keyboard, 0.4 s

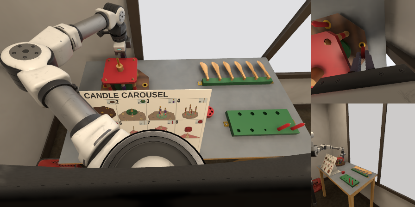R -159 543 575, -1 100 1, -4 -1 100, 13. Base. Head -2 60. Camera 653, 0 87 50, 100 0 0

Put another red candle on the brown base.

> a3 f4 s1 x13
